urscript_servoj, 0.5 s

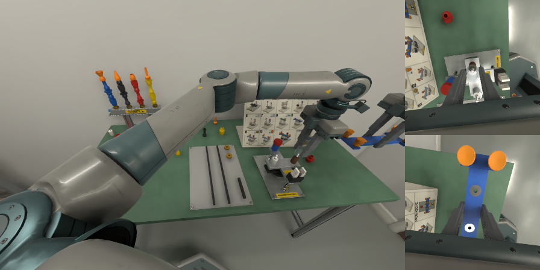R joints 95 36 -83 54 87 -100 -101, 767 -388 197, 0 0 -100, -86 -50 0, 37. L joints 95 -6 -87 67 -86 94 14, 628 -151 167, 0 -1 -100, -86 -51 0, 31. Torso joints 697. Base. Head 26 42. Camera 133 34 579, 66 33 -67, 44 -90 0
servoj([1.6615, 0.6198, -1.4457, 0.9484, 1.5238, -1.7509, -1.7693]) # right
rq_move(180) # right
servoj([1.6617, -0.0993, -1.5207, 1.1699, -1.5078, 1.6325, 0.2382]) # left
rq_move(193) # left
set_torso([0.697])
set_base([0.000, 0.000, 0.0000])
set_head([0.4529, 0.7328])

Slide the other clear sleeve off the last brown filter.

servoj([1.6623, 0.6192, -1.4454, 0.9455, 1.5239, -1.7515, -1.7716]) # right
rq_move(204) # right
servoj([1.6448, 0.0047, -1.5294, 1.3610, -1.5108, 1.6272, 0.3230]) # left
rq_move(205) # left
set_base([0.000, 0.000, -0.0003])
